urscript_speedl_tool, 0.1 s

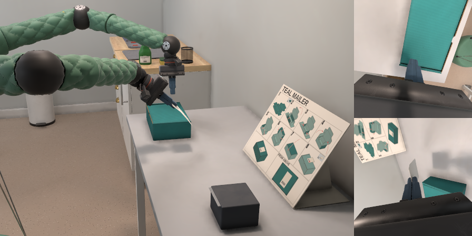R -16 512 1484, 75 65 14, -64 76 -12, 0. L -21 559 1800, 4 98 -21, -98 0 -18, 0. Base. Camera 700, 0 36 93, 100 0 0

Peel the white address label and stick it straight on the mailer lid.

speedl(in_tool([-0.240, -0.002, -0.011, 0.00, 0.00, 0.00]), a=5) # right
rq_move(255) # right
speedl(in_tool([0.000, 0.000, 0.000, 0.00, 0.00, 0.00]), a=5) # left
rq_move(254) # left
set_base([0.000, 0.000, 0.00])
